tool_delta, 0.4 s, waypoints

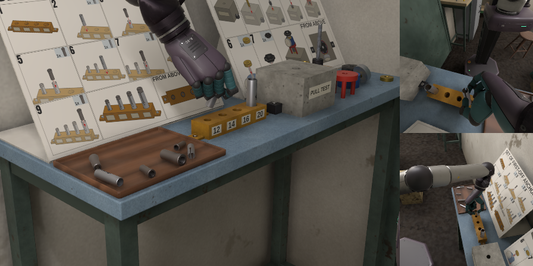R 31 289 998, 19 84 51, 67 27 -70, 4, tips 18 33 106, 18 59 108, 7 44 63, -10 43 56, -22 42 51. Camera 364, 0 34 94, 100 0 0

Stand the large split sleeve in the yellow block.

R554503535524524476496t500505498i501495497m500500500r500500500l500500500
